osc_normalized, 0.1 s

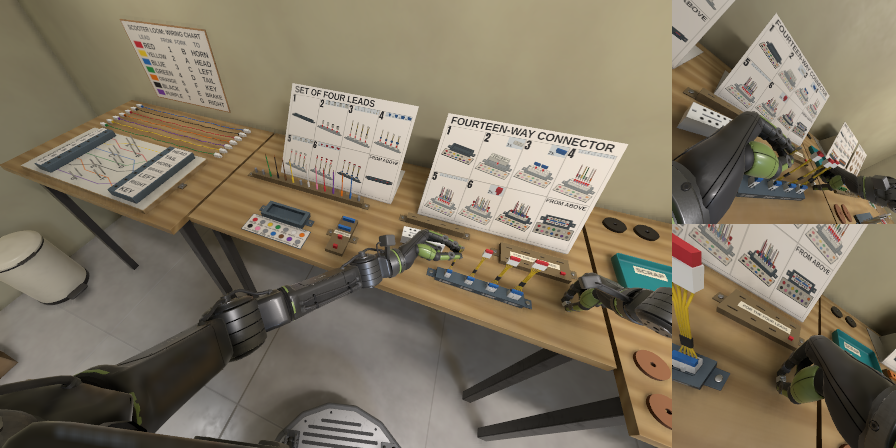R 439 -519 815, 3 10 -99, 92 -38 -1, 0, tips 9 37 124, 17 56 126, 7 44 65, -10 42 58, -22 41 53. L 495 -238 905, -17 -98 -5, -98 17 0, 0, tips 15 -39 124, 24 -52 126, 6 -53 125, -11 -42 57, -22 -41 51. Base. Head 6 49. Camera 100 5 1426, 66 7 -75, 10 -99 0

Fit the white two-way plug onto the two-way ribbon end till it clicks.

[0.000, 0.000, 0.000, 0.000, 0.000, 0.000, 0.80, 0.011, -0.034, 0.000, -0.006, 0.034, -0.006, 0.000, 0.003, 0.011, 0.003, 0.004, 0.009, 0.000, 0.000, 0.000, 0.000, 0.000, 0.000, 0.000, 0.000, 0.000, 1.00, 0.000, 0.000, 0.000, 0.000, 0.000, 0.000, 0.000, 0.000, 0.000, 0.000, 0.000, 0.000, 0.000, 0.000, 0.000, 0.000, 0.000, 0.000, 0.000, 0.000]
